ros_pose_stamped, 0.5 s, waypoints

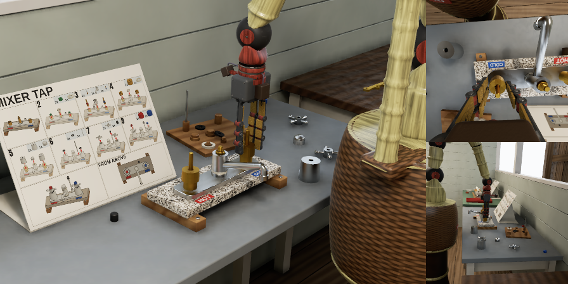R 400 179 110, 0 0 -100, -16 99 0, 44. Base. Camera -809 1242 810, 72 -57 -40, -60 -80 4
pose: {position: {x: 0.3996, y: 0.1787, z: 0.1098}, orientation: {x: 0.079, y: -0.997, z: 0.002, w: 0.002}}
gripper: {position: 0.0437}
base: {forward: 0.0000, left: 0.0000, turn_left: 0.000}

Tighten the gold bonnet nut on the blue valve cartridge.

pose: {position: {x: 0.3992, y: 0.1787, z: 0.1099}, orientation: {x: 0.078, y: -0.997, z: 0.001, w: 0.001}}
gripper: {position: 0.0015}
base: {forward: 0.0001, left: -0.0003, turn_left: 0.000}
